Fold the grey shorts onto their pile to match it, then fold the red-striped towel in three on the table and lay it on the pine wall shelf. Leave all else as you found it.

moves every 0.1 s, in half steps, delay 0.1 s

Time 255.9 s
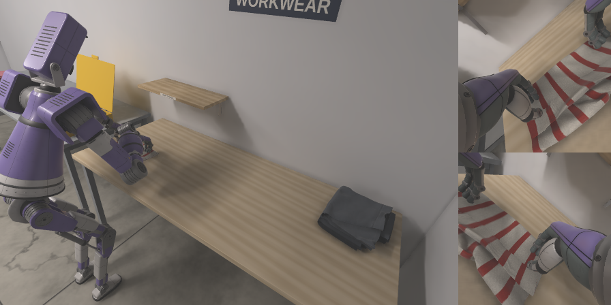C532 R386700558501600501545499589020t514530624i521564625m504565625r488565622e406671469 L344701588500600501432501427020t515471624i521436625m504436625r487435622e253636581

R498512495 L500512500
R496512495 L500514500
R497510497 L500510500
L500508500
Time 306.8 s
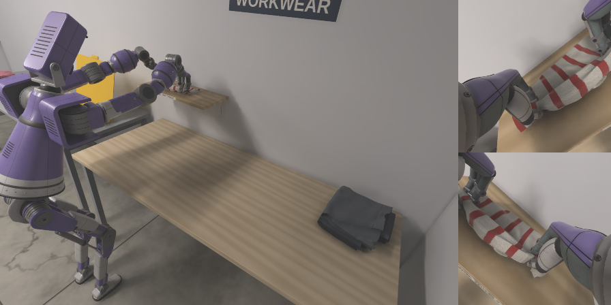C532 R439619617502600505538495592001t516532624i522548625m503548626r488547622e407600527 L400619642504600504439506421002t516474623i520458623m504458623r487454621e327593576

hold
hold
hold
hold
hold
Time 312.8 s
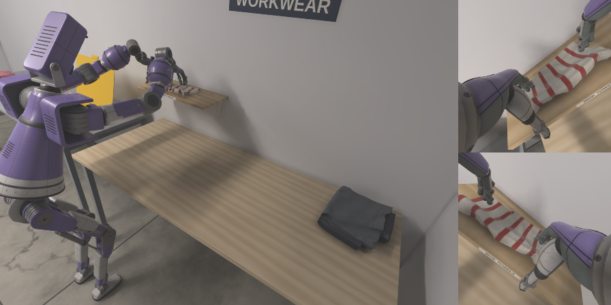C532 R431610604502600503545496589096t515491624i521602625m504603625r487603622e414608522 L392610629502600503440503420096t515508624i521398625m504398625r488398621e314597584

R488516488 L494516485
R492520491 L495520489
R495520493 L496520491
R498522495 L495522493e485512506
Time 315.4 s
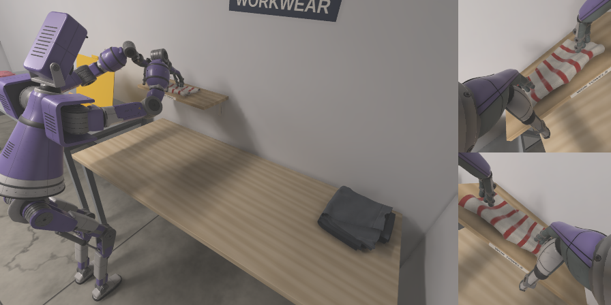C532 R425612601502600503546496589096t515491624i521602625m504603625r487603622e414613522 L387612626502600503438503422096t515508624i521398625m504398625r488398621e307600587

R469494509e497488503 L483496501
R469496509e502484499 L483498501500502500500
R475498507e500488500 L485498500500502500500
R476500506 L489500500500502500500
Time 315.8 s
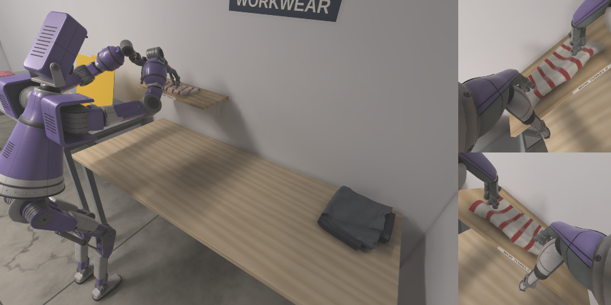C532 R420611603502600503545496589096t515491624i521602625m504603625r487603622e414611522 L384611626502600503437504423096t515508624i521398625m504398625r488398621e305601588

R481504506500498500500 L492502501500502500500
R486510504e504500498 L494506501
R492516501e508504494 L496514500
R496522500e509508492 L498520501
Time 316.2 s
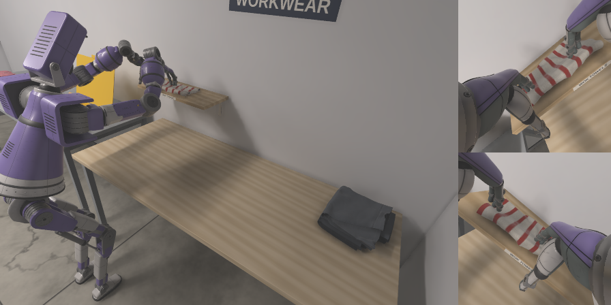C532 R416612604502600503544496590096t515491624i521602625m504603625r487603622e413610523 L382612626502600503436504423096t515508624i521398625m504398625r488398621e303601589

R498524505 L502522505
R504520509 L506520508
R510518513 L507520512
R510516513 L508516514
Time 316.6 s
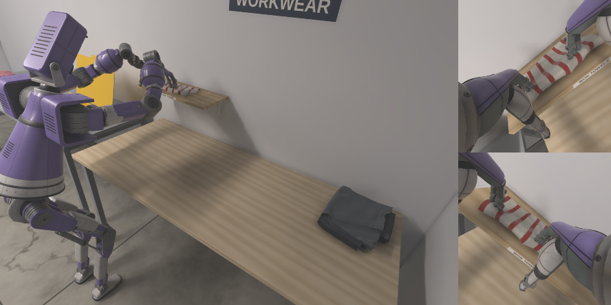C532 R415616605502600503544496590096t515491624i521602625m504603625r487603622e414612521 L383616627502600503436504423096t515508624i521398625m504398625r488398621e302604589

R507514512 L507516512
R507512510 L508512508
R506508508 L505510507
R502508505 L502506505
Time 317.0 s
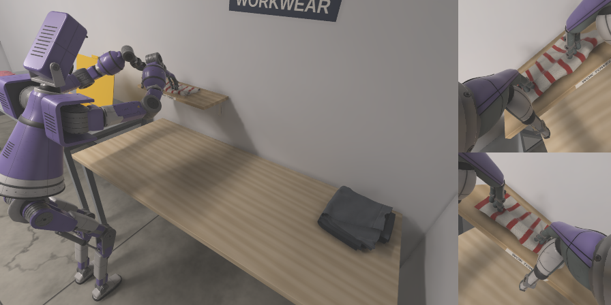C532 R417619608502600503544496590096t515491624i521602625m504603625r487603622e414613522 L384619629502600503436503423096t515508624i521398625m504398625r488398621e303605589

R502504504 L502504504
hold
hold
hold
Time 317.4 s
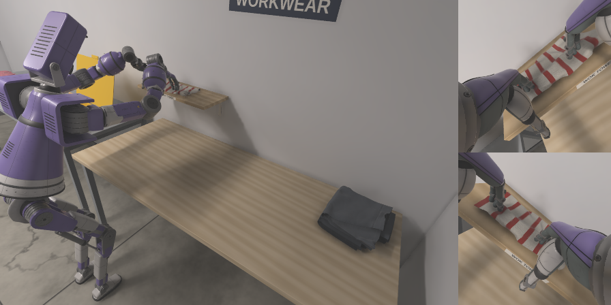C532 R418620608502600503544496590096t515491624i521602625m504603625r487603622e413613522 L385620630502600503436504423096t515508624i521397625m504398625r488398621e304605589

R500494500t500508501i500495500m500494500r500495500 L500494500t500494500i500507500m500506500r500506500
R500486500t500514501i500489500m500488500r500489500 L500488500t500489500i500512500m500512500r500512500
R500478500t500513500i500489499m500488500r500489500 L500480500t500489500i500512500m500512500r500513500
R500474500t500510499i500490499m500488500r500489500 L500474500t500489500i500511500m500512500r500513500
R499470498t500509500i500489500m500489500r500489500 L500470500t500489500i500510500m500511500r500506500
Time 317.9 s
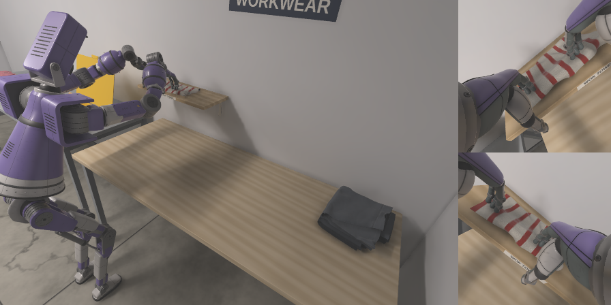C532 R418618609502600503544496590073t515504625i521591626m504592625r487593622e413611523 L385617630502600503436504423075t515499625i521409625m504408625r488408621e304604589

R500470500t500509500i500494500m500496500 L502470499i500505500m500502500r500505500
R503476501t500503500i500498500m500499500r500499500 L502476499t500499500i500501500m500501500
R506484504502500499500t500501500i500499500m500499500r500498500 L507482501502500499500t500498500i500502500m500503500r500504500
R516488506504502498500t501510499i500492500m500495500 L516488506503498497500t500491500i500506500
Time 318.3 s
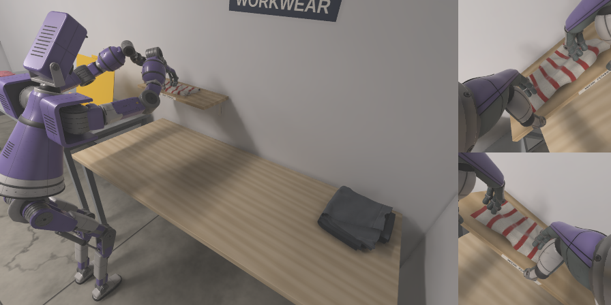C532 R418612609502600503544496590056t515513624i521583625m504584625r487583622e412607524 L385612630502600503436503423058t515489625i521417625m504415625r488416621e306600588

R526488510504502498500t500501500i500498500m500498500 L528490509t500499500i500502500m500502500
R534490513504502498500t500504500i500497500m500498500 L536492513504500498500t500495500i500503500m500502500
R537492514t500495500i500503500 L539492514504500498500t500503500i500498500m500501500
R537494514504500498500 L537496514503498497500i500499500
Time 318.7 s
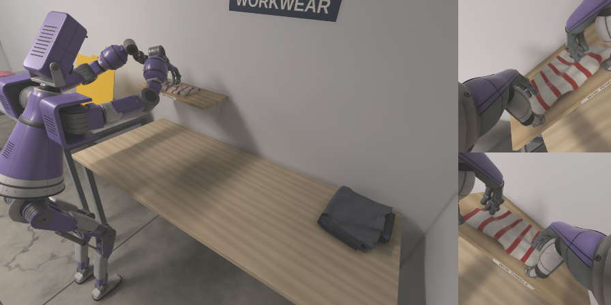C532 R423609611503600505545494589049t515516624i521579625m504581625r487582622e412604524 L390609632504600504436506423051t515485625i521420625m504419625r488419621e311597585

R535498515504502498500 L535498515503498497500
R533502516 L532502519
R531508515500500500500t500499500 L530508518500500500500
R528518514498500501500 L524518516499500503500
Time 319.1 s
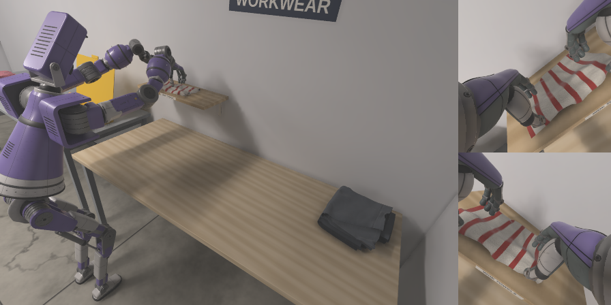C532 R430609614504600507546492588053t515513624i521581625m504581625r487582622e410600525 L398609635505600506437508423052t515487625i521419625m504419625r488419621e320593581

R523524512496500502500 L521526513497500503500
R513528510496500502500 L513528510497500503500
R507530506496500502500 L505528507
R501530502 L502526504498498501500e501504502
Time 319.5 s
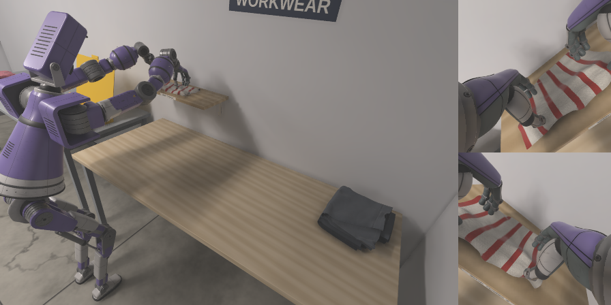C532 R435613616502600505546495589053t515513624i521581625m504581625r487582622e408598527 L402614638503600504437505423053t515487625i521419625m504419625r488419621e329589573

R499526503498500501500 L501524502498498501500e497502503
R500520500498500501500 L499518503498500501500
R500514500498500501500 L500514500498500501500
R500512500
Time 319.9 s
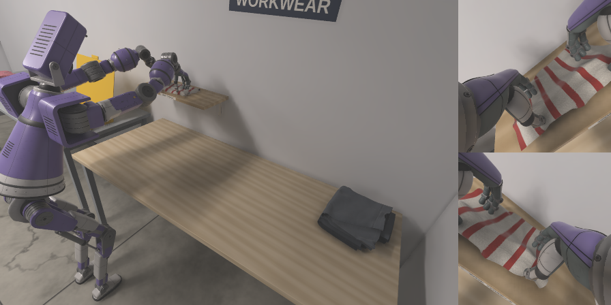C532 R435618617501600503546496589053t515513624i521581625m504581625r487582622e408600527 L402618638502600503437504422053t515487625i521419625m504419625r488419621e329590573

L500502500
hold
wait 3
R500502500 L500502500
R500504500 L500504500
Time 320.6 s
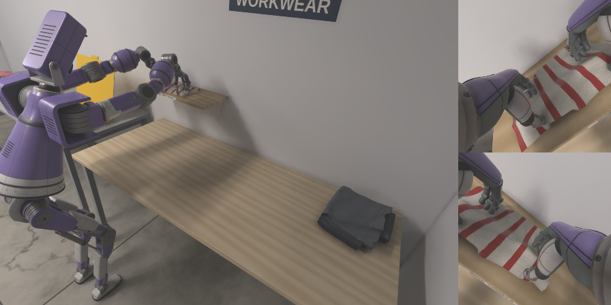C532 R435620617501600502546497589053t515513624i521581625m504581625r487582622e408601527 L402620638502600502437503422053t515487625i521419625m504419625r488419621e329590573

R500506500 L500506500
R500504500
hold
L500502500
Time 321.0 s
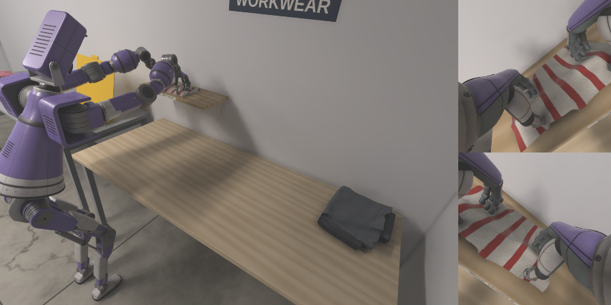C532 R435621617501600503546497589053t515513624i521581625m504581625r487582622e408602527 L402620638502600502437503422053t515487625i521419625m504419625r488419621e328591574

hold
hold
R502502504t500497500i500503500m500503500r500502500 Lt500503499i500497500m500497500r500497500
R504502505t500492500i500508500m500508500r500508500 L503502501t500509499i500493500m500493500r500493500
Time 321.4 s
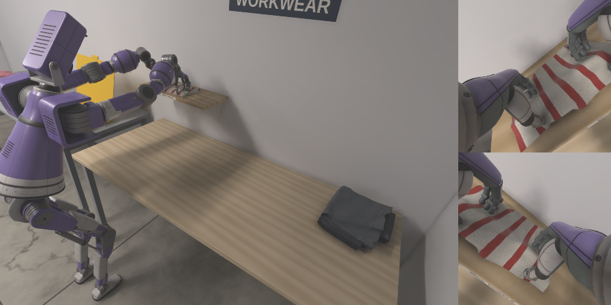C532 R435621617501600502546497589053t515513624i521581625m504581625r487582622e408602527 L402621638502600502437503422053t515487625i521419625m504419625r488419621e328591574

R502500505t500491500i500509500m500510500r500509500 Lm500493500
R502500505t500493500 L501500502t500505500
R503500507 L502500504
R503500507 L502502504
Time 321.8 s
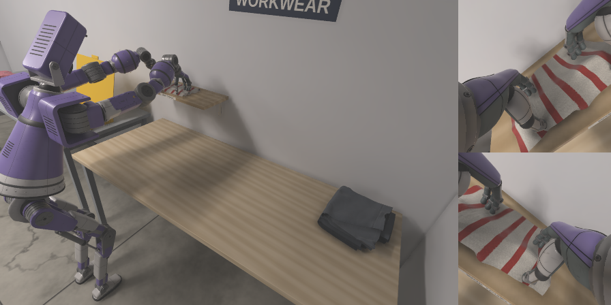C532 R436621618501600502546497589071t515504624i521590625m504590625r487591622e407600527 L402621639502600502437503422067t515495624i521413625m504412625r488412621e329591573

hold
hold
hold
Lt500499501
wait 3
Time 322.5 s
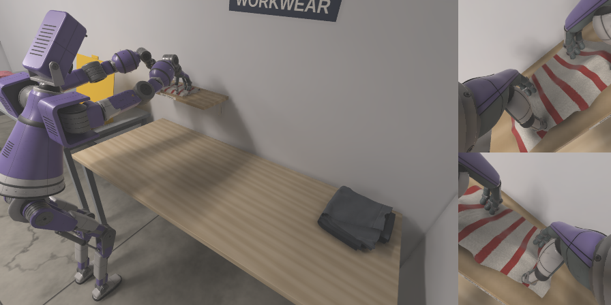C532 R436621618501600502546497589072t515503624i521590625m504591625r487591622e405598528 L402621639502600502437503422067t515494625i521413625m504412625r488412621e331590571

hold
R500492500502500499500 L500492500502500499500t500498500i500502500m500501500r500505500
R499482498504500498500 L499482498504500498500t500493500i500504500m500503500r500506500
R498472496505500498500 L497472497505500496500t500493500i500505500
R498466495507500495500 L494466492507502495500t500502499i500498500m500499500r500496500
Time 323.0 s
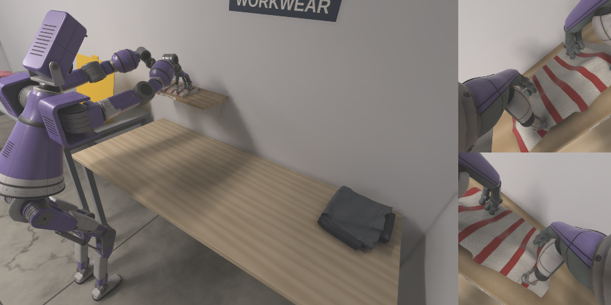C532 R436619618502600504546496589072t515503624i521590625m504591625r487591622e406599528 L402619639502600503437504422063t515492625i521414625m504413625r488416621e329590573

R496462491510500493500 L493462488509502492500
R494462485513498494500 L488462483511500491500e443508538
R490466476515498494500 L483464481510502489500
R486466469515498494500 L478466475510502489500
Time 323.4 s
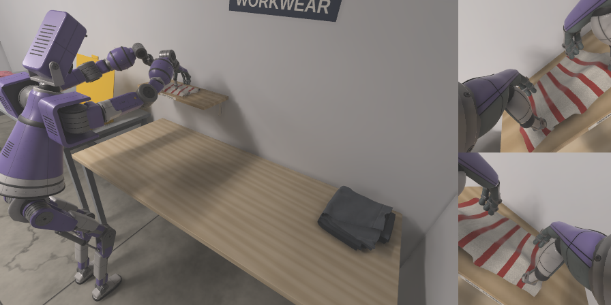C532 R435611616506599512545486588072t515503624i521590625m504591625r487591622e412603523 L400611636509599511437514423066t515494624i521413625m504413625r488412621e316593583

R483470462515498494500 L472470471512502488500
R482470453515498494500 L467470469513502490500
R478476444515498494500 L458474464513504490500
R477480442515498494500 L456480460511504491500
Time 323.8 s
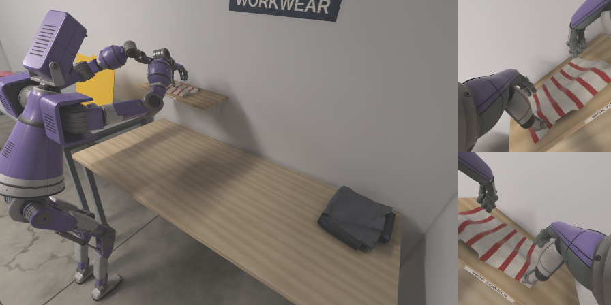C532 R432605609511597522543475587072t515503624i521590625m504591625r487591622e418609518 L395605631516597519438525426067t515494624i521413625m504412625r488412621e306595587

R478488444513498494500 L458488464509502492500
R480492450509498496500 L464492468508502492500e446508511
R485496461505498498500 L472496475506502493500
R488498473504498498500 L479496483505502496500
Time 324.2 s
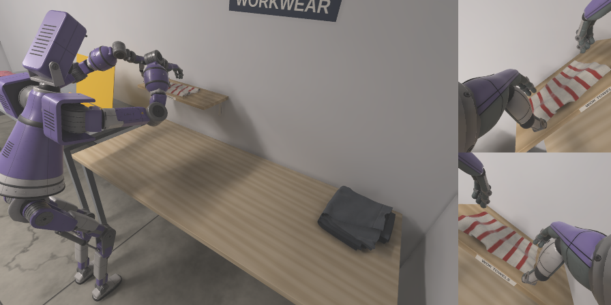C532 R427602598515594532541465584072t515503624i521590625m504591625r487591622e424617510 L387602624523594526439535429067t515494624i521413625m504412625r488412621e293598591

R494502485502500499500 L490500491
L497500497
hold
hold
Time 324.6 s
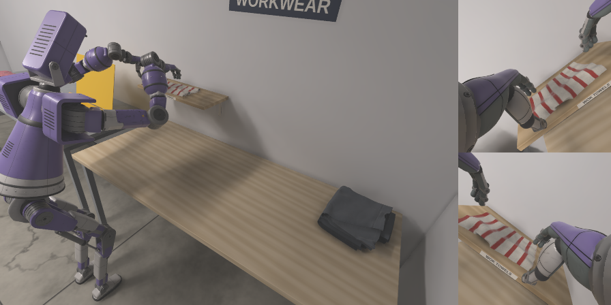C532 R426601594516593534540462584072t515503624i521590625m504591625r487591622e425619507 L384601622525593528439538430067t515494624i521413625m504412625r488412621e289599591

R496500491502500499500t500498500i500502500m500501500r500502500 L493500494502500499500t500502500i500498500m500498500r500498500
R494500481504498498500t500493500i500507500m500507500r500507500e510504483 L485500487503500497500t500508500i500492500m500492500r500492500
R492500471505498498500t500491500i500509500m500508500r500509500 L478502479505500496500t500512500i500489500m500489500r500490500
R488502462507498497500 L471502473507502495500i500491500m500491500r500491500
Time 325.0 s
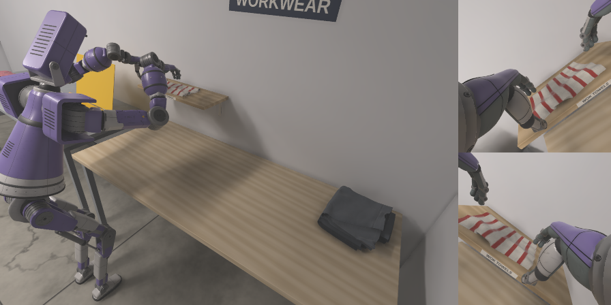C532 R425601592516592535539461583077t515501624i521593625m504593625r487593622e426619505 L383601621526592529439539431072t515496624i521410626m504410625r488409621e287599592

R485506452509500496500t500497500m500503500 L462506469508502492500t500505500
R485508446511498495500 L454506465508502492500
R483510442511498495500 L453510462508502492500
R484512444511498495500 L453512462509502492500
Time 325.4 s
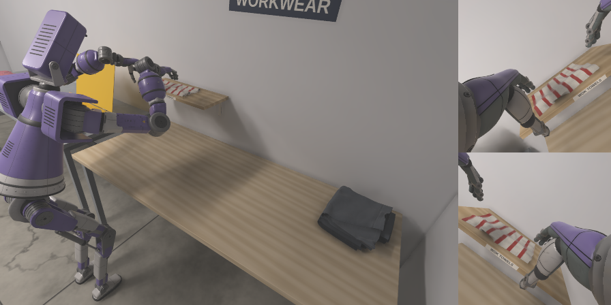C532 R423602583519589542537454581091t515494624i521600625m504599625r487600622e430625497 L375602614531589534441546434090t515506624i521401626m504401625r488401622e278603592

R487518445511498495500 L454520465508502492500
R489524446509498496500 L455526467508502494500e446516491
R490526452507498497500 L462526473507502495500e448512490
R492526462505498498500 L468524477505502496500
